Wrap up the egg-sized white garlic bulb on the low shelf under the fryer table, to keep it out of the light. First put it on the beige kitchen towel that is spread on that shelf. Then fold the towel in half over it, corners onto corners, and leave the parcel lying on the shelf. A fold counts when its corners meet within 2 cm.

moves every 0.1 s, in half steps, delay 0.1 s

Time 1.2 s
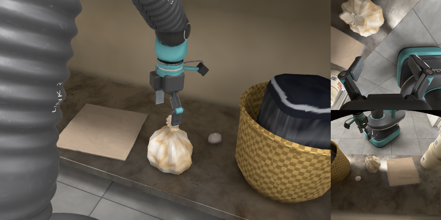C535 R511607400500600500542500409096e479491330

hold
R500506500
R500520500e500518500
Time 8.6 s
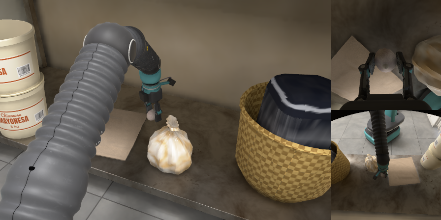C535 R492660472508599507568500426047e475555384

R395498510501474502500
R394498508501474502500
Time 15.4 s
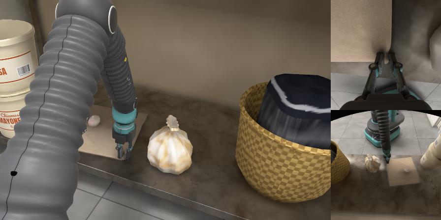C535 R475676430496600501598504478006e471538375

R490504501
R490504501
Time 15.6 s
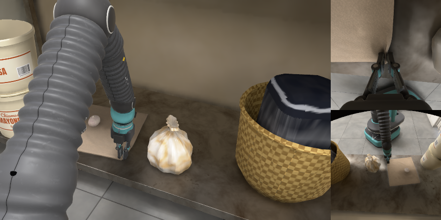C535 R474676430496600501597504478006e470538375

R490504501
R494502502
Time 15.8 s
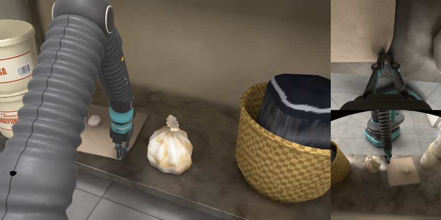C535 R473676430496600501597504478006e469538375

R498498501
R498490501
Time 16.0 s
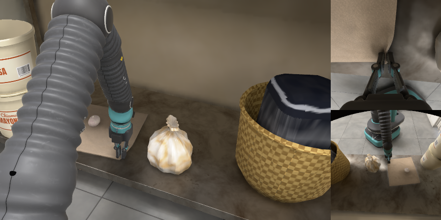C535 R473676430496600501597504478006e469538375

R496482499
R494472502
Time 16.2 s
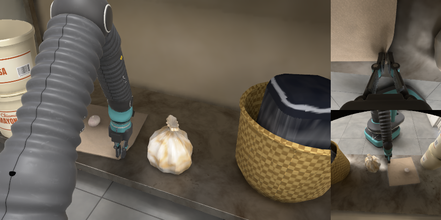C535 R472673430496600501598504478006e469537374

R494468502
R496476501
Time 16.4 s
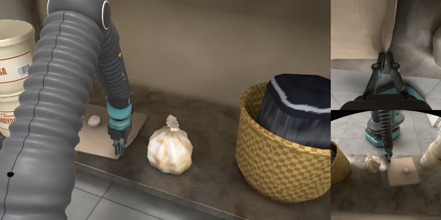C535 R472671430496600501598504478006e468535372

hold
hold
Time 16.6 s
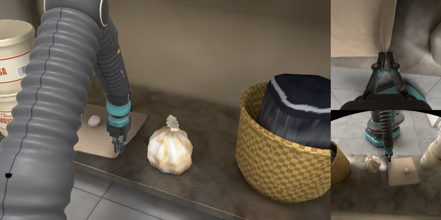C535 R471670430496600501598504478006e468534372

hold
R488480503
R472462505
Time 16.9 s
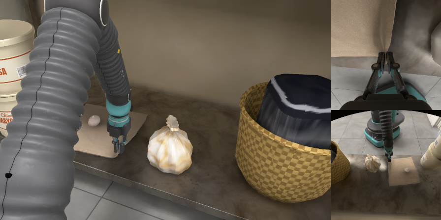C535 R471668430496600501597504478006e468533371

R453450511
R437450513
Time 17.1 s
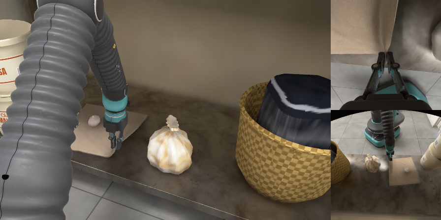C535 R464662432496600501598504478006e465530369

R421456515499498498500
R411470516
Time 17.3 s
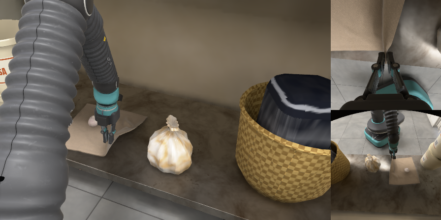C535 R455657433497600501598503479006e460528367

R405484518499500498500
R404494520
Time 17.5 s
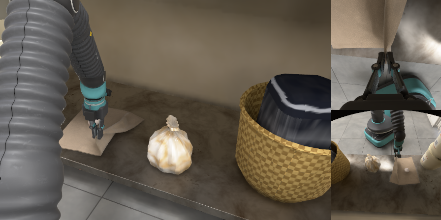C535 R448656435498600501598502479006e454528367

R403506518499500498500
R406514519
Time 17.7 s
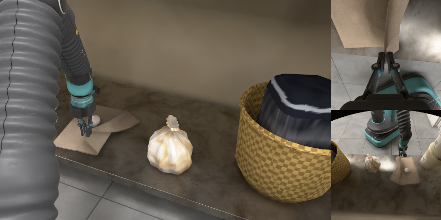C535 R437656437499600500598501479006e448530368

R408522519
R412528518500500500500
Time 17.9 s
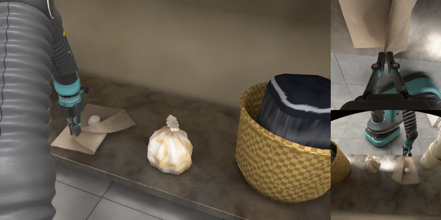C535 R427659439499600500598501479006e443534370

R423536515
R437538511500500500500
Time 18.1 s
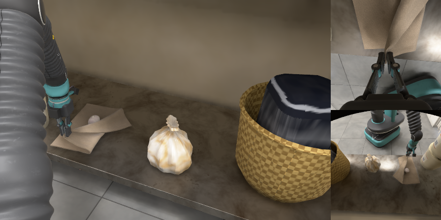C535 R417663441500600500598500479006e437538372

R456534508
R474528505
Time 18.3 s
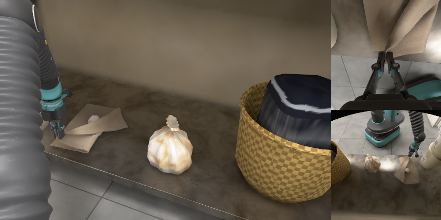C535 R413666441500600500598500479006e434542374

hold
R498504499
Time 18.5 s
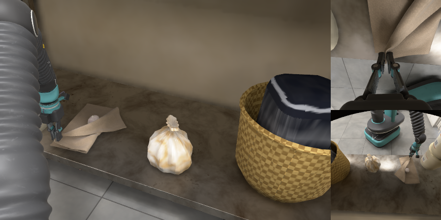C535 R412668441500600500598500479006e433543375

R500500500
R500500500
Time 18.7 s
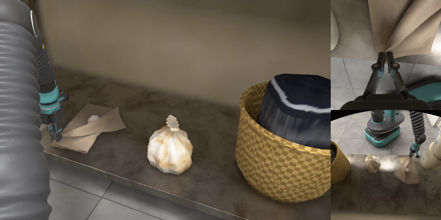C535 R412668441500600500598500478006e433543375

R500502500
R494510502
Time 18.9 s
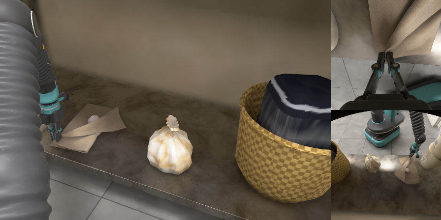C535 R412668441500600500598500478006e433543375

R490522503
R488524503
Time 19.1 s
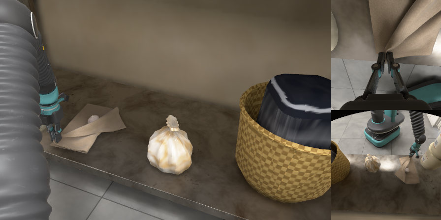C535 R411671442500600500598500479006e432545376

R490518503500500500518
R496510499
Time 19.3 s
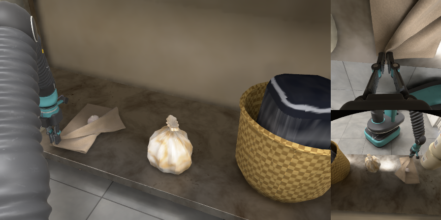C535 R410673442500600500598500478006e432547376

R499504498
R500500500
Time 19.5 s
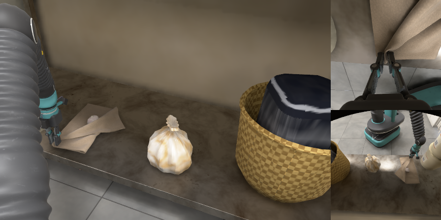C535 R410674442500600500598500479024e431547377

hold
hold
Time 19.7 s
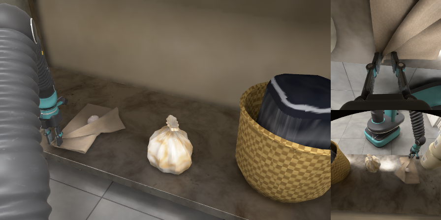C535 R410674442500600500598500479024e431548377

R500494500
R502476499
R507454502
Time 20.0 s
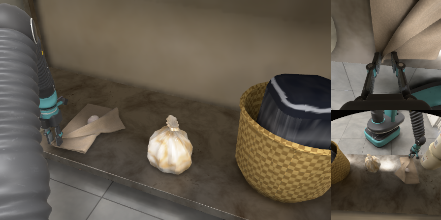C535 R410672442500600500598500479024e432546376

R524438512
R544436523500502500503
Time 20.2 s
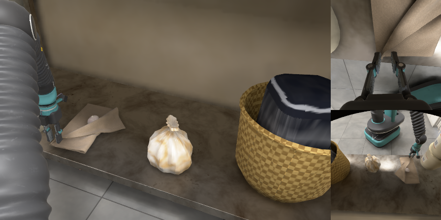C535 R411667442500600500598500479024e434542374

R555448528500512500500
R560466529500522500505
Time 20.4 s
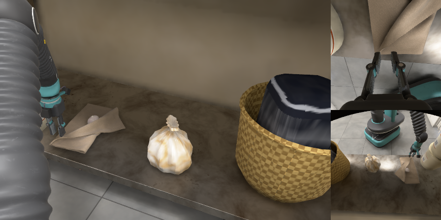C535 R416660445500600500597501477024e438540374

R560480529500528500500
R560486531501534502508
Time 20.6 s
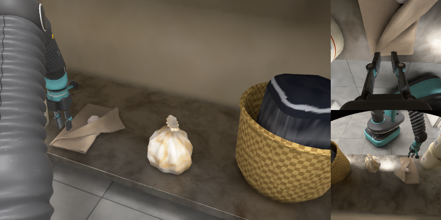C535 R423657448499600500595501468027e441540374

R567490533501536502500
R576492537502536501500
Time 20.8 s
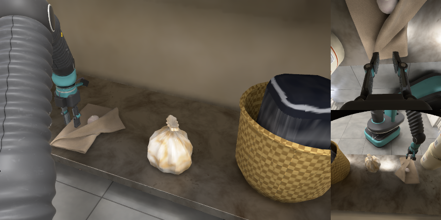C535 R429656452498600500590502456032e445540376

R584496541502538501500
R589498544502538501505
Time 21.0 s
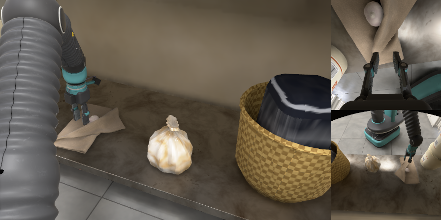C535 R438655456498600501583502444032e450542377

R586500543501536502500
R579500541500536500503
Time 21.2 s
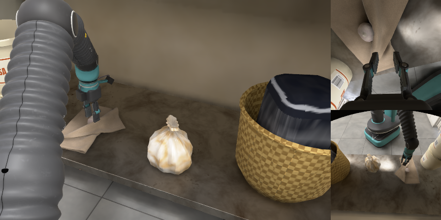C535 R447655461497600502574503433037e455545380

R567502533502536499500
R555508528502534501500
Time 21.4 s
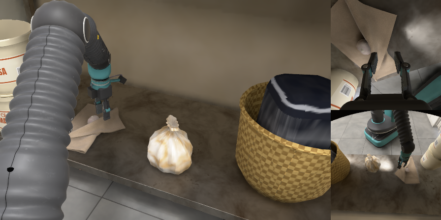C535 R457655466498600502562503421040e459548381

R552522525502522501500
R552536525
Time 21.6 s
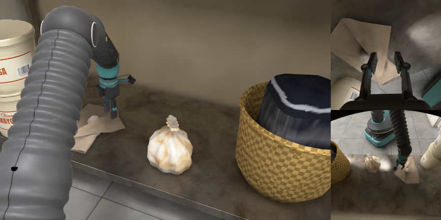C535 R461656468497600503555504416040e462551383

R534538518
R514536506
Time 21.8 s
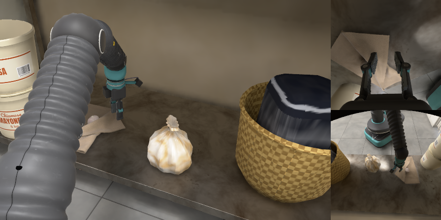C535 R466661471497600503553504416040e465556385

R502522499
hold
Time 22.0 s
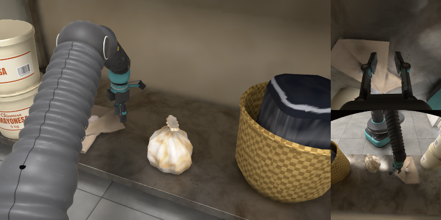C535 R467665471497600503554504416040e465557386

hold
R501514502499508498500
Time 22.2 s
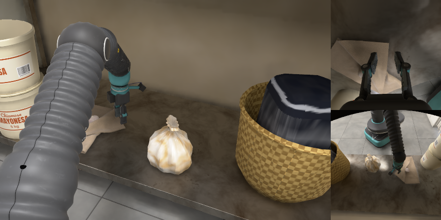C535 R467665471497600504554505416040e465557386

R503532503499518498500
R502544501500516500500
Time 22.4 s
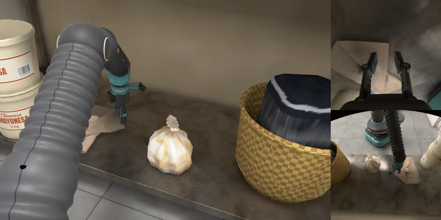C535 R467667471498600503550504414040e465560387

R502540501502510499500
R502534499
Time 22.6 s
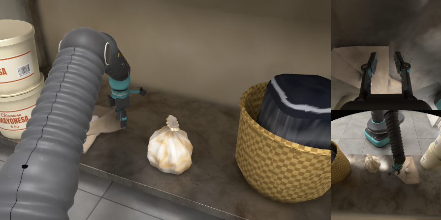C535 R468673471498600504545504411040e465562388

R500524500500500500492
R500514500
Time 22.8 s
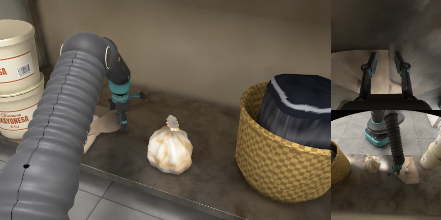C535 R468675471499600504544504411040e465564388

R500508500500500500484
R499504502
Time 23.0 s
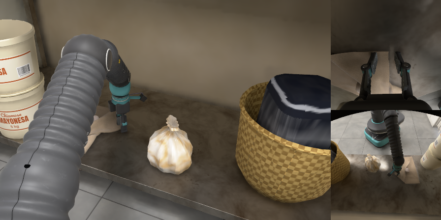C535 R468676472498600504545504411040e465565389

R495502505500500500475
R496502507
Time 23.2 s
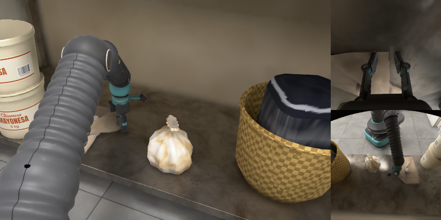C535 R467676472498600504545505411020e465565389

R496504507500500500490
R496504507500500500492
